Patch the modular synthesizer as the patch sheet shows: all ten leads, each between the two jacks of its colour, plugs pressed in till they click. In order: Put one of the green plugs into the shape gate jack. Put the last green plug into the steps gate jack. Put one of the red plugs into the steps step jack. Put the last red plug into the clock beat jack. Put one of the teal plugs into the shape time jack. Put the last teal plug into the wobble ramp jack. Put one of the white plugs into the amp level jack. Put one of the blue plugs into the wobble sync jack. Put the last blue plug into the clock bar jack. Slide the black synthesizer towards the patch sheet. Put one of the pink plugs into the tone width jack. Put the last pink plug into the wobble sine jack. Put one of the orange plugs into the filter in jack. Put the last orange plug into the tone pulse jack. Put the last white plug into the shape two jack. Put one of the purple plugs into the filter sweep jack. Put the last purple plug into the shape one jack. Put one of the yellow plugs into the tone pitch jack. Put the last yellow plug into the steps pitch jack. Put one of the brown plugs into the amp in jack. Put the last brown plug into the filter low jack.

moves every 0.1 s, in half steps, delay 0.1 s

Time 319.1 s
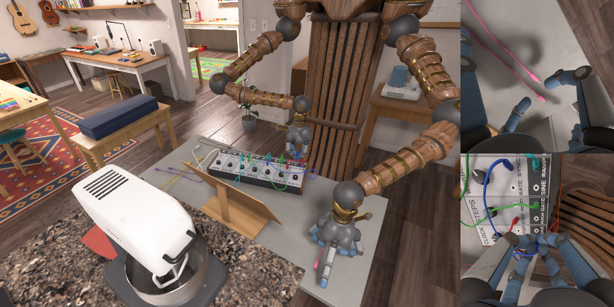C536 R568693496500600500593500538005t500487679i513501679m500512679r488500678e477607545 L572707372500600500586500450044t500532663i646500658m500468663r354500657e662601414

R497512499
R501508502
R504506503
R505506502
R503506501
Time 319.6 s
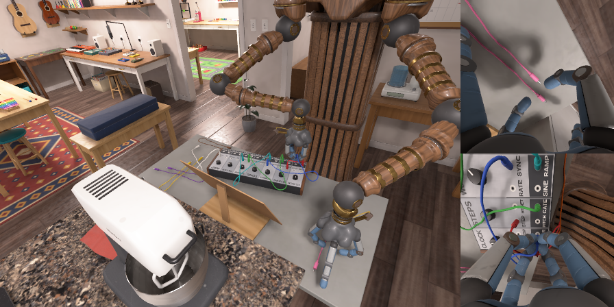C536 R568696496500600500593500538005t500487679i513501679m500512679r488500678e478608545 L573707372500600500586500450044t500532663i646500658m500468663r354500657e662601414

R499506503
R499506503t500525483i465499473m500465473r534500474
R501504502t500528480i461499469m500462469r538500469
Rt500530477i458499464m500458464r541500465
R501502502i458499465
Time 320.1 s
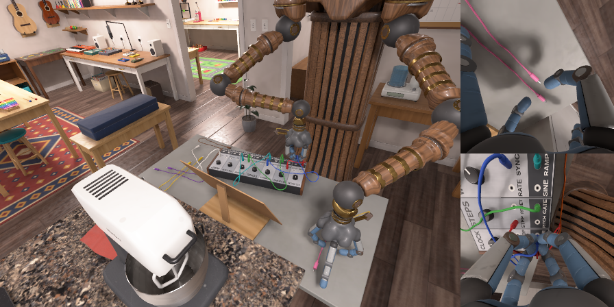C536 R568698496500600500593500538005t500488678i513501678m500512678r488501678e478609545 L572706372500600500586500450044t500532663i646500658m500468663r354500657e662601414

Rt500530478
hold
Rt500534474i453499458m500454458r545499459
R501506502t500536470i450499452m500451452r548499453
R501512502t500537470i450499451m500450451r549499452
R501514502
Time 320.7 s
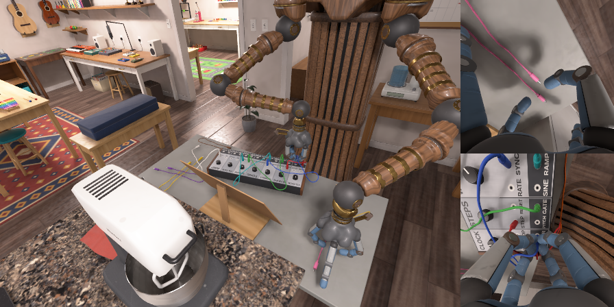C536 R568699496500600500593500538004t500488678i513502678m499512678r489501678e478609545 L572706372500600500586500450044t500532663i646500658m500468663r354500657e662601414

R500514500r549499452
R501516502
R501514502
R499512503
hold
R501508502
R501504502
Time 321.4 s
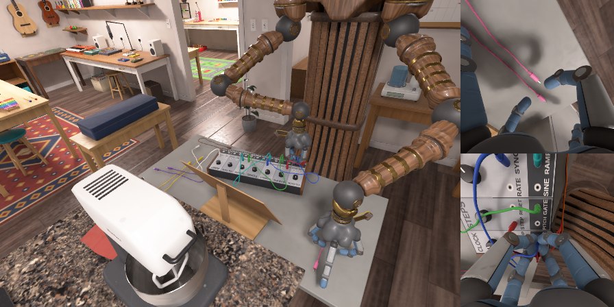C536 R568700496500600500593500538004t500488678i512502678m499512678r489501678e478610545 L573706372500600500586500450044t500532663i646500658m500468663r354500657e662601414

R499502503
hold
hold
R501498502
hold
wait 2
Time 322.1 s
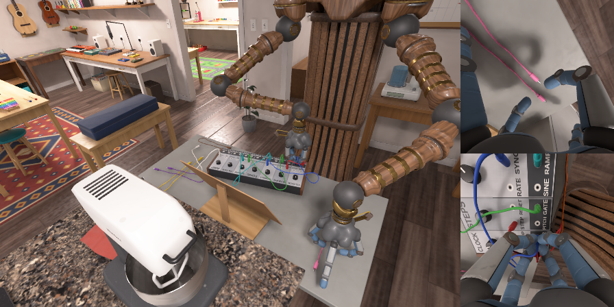C536 R568700496500600500593500538004t500488678i512502678m499512678r489501678e478610545 L572706372500600500586500450044t500532663i646500658m500468663r354500657e662601414

R501500502t500535472i452498455m501452454r546499455
Rt500518485i471498475m501471475r528499476
R501502502t500493497i503498495m501503495r496499495
Rt500480501i519499501m501520501r479499501
Rt500478502i522499502m501524502r476500502
Rt500483503i521499504m500525505r475500505
Rt500495501i508500502m500518503r483500503
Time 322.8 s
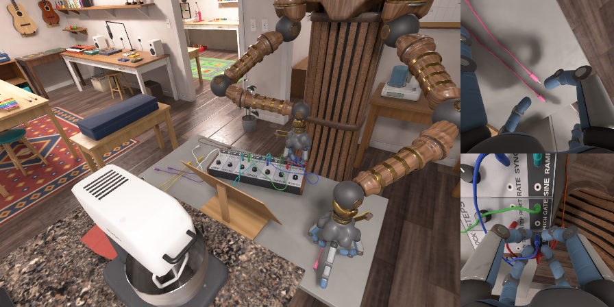C536 R568700496500600500593500538046t500466679i532500678m501532678r469500678e478610545 L572706372500600500586500450044t500532663i646500658m500468663r354500657e662601414

Rm499512501r489500502
Rt500502500i498500500m499506501
R499498503m499502500r497500501
Rm499498501r500500501
R501496502m500493500r502500501
R501490502m500492500r503500500
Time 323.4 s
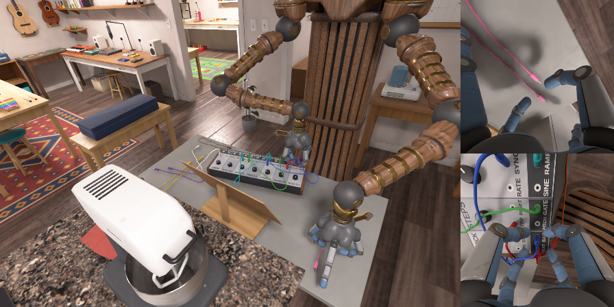C536 R568700496500600500593500538054t500467679i533500679m500541680r460500680e478610545 L572706372500600500586500450044t500532663i646500658m500468663r354500657e662601414

R501484502m500493499r504500500
R501472502r504501499
R501454502r504501499
R501436502r503500499
R499418503
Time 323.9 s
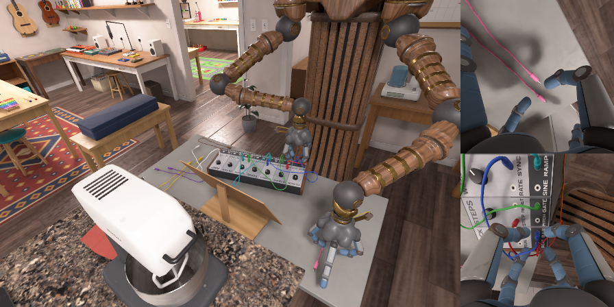C536 R568692496500600500593500538047t500467679i533500679m500534679r465501679e477605544 L573707372500600500586500450044t500532663i646500658m500468663r354500657e662601414

R499410503
R501414502
R501426502
R501446502
R501468502
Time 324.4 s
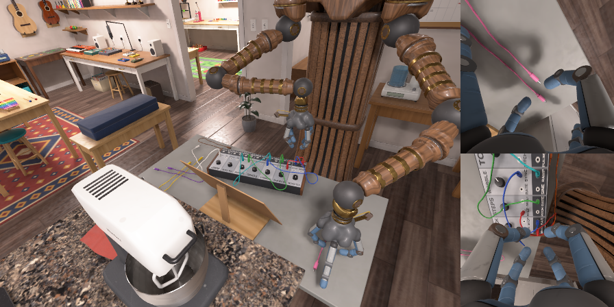C536 R568669496500600499593500538047t500467679i533500679m500533679r467500679e474596541 L573706372500600500586500450044t500532663i646500658m500468663r354500657e662601414

R501486502
hold
hold
R495504512t500502500i498500500m500498500r501500500
R489508523t500505500i495500500m500495500r505500500
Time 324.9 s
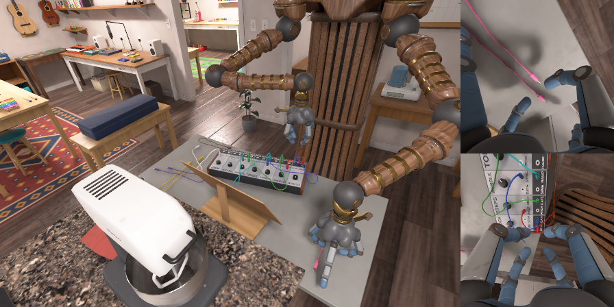C536 R568667496500600500593500538047t500467679i533500679m500533679r467500679e474595541 L573707372500600500586500450044t500532663i646500658m500468663r354500657e662601414

R479516539i495500500m500495500
R470522553t500505500i495500500m500495500r505500500
R465528564t500505500i495500500m500494500r505500500
R460530569t500505500i495500500m500495500r505500500
R460532569t500505500i494500500m500494500r505500500
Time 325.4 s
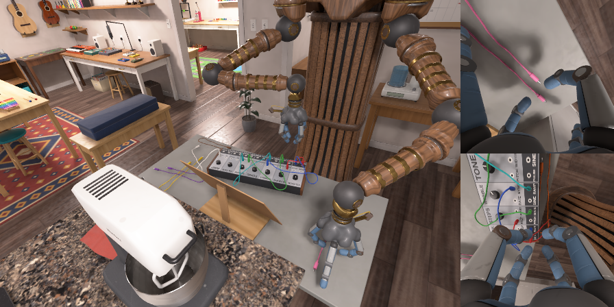C536 R560673509500600499593500538032t500475679i526500679m500526679r473500679e467596559 L572706372500600500586500450044t500532663i646500658m500468663r354500657e662601414

R462534568t500505500i494500500m500494500r505500500
R465542564t500505500i494500500m500494500r505500500
R467548559t500505500i494500500m500494500r505500500
R471558550t500505500i494500500m500494500r506500500
R478566540t500505500i494500500m500494500r506500500
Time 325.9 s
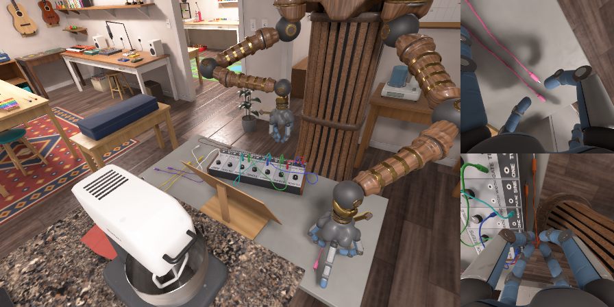C536 R550685526500600499593500538016t500482679i518500680m500518680r480500679e463596581 L572706372500600500586500450044t500532663i646500658m500468663r354500657e662601414

R486574527t500505500i494500499m500493499r506500500
R495578513t500505500i493500499m500493499r506500499
R500576504t500505500i494500499m500493499r506500499
R501568502t500505500i494500500m500494500r506500500
R501548502t500506499i493500499m500494499r506500499
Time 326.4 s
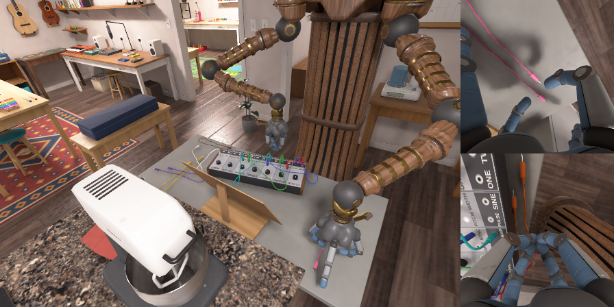C536 R547706530500600500593500538003t500488680i512500680m500511680r487500680e466604585 L572706372500600500586500450044t500532663i646500658m500468663r354500657e662601414

R500528500r507500499
R498512492t500507497i491500495m500491495r508500496
R496502482t500507496i490500494m500490494r509500495
R492498479i491500495m500491495r508500495
R493498481i490500495m500491495r509500495
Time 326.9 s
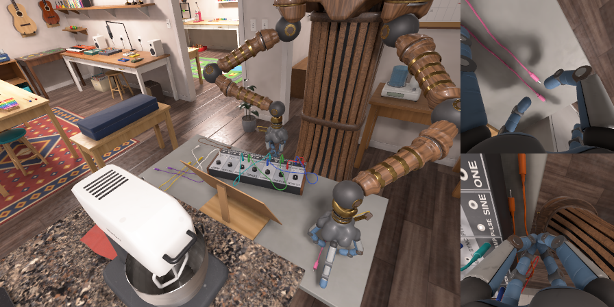C536 R546712527500600500593500538001t500490680i511500681m500511681r488500681e466605583 L572706372500600500586500450044t500532663i646500658m500468663r354500657e662601414

R494498483500504500500
R491498482500506500500
R491500482500508500500i491501495e504508498
R493500481500508500500m499491495r508499495
R489500479498508501500r507497496
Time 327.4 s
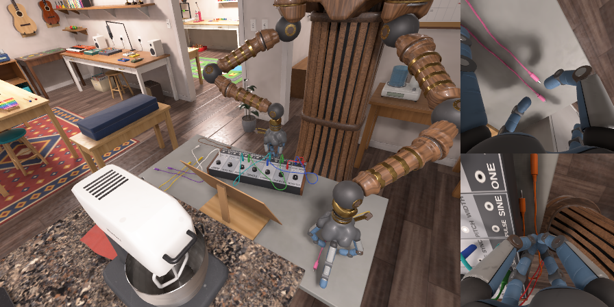C536 R545712523501600500594499534002t500491680i511501681m501512681r490502680e467606582 L572706372500600500586500450044t500532663i646500658m500468663r354500657e662601414

R487500473498508501500t500505497m499490495r506496496
R484500468500510500500i491499495r504494497
R481500467501510502500
R480500463499510503500t500508496i486499492m495480490r505491497
R478500460498512501500t500516490i472498482m494466479r517491488
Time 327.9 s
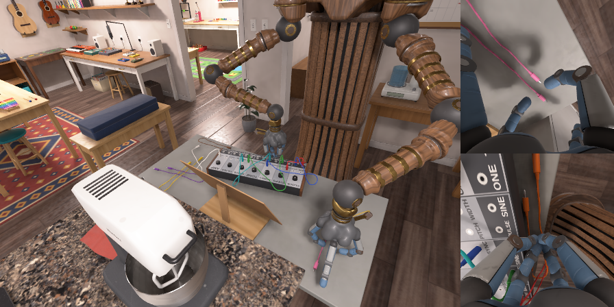C536 R544711520500600500596500529004t500493679i512502681m506517683r497509676e467607581 L572706372500600500586500450044t500532663i646500658m500468663r354500657e662601414

R477502458500512500500t500524483i460498470m494454466r527490477
R474504457503512501500t500523483i460497469m493453465r527490477
R473504455503510501500
R472504452501510502500m489453466r523488480
R471504450501510502500
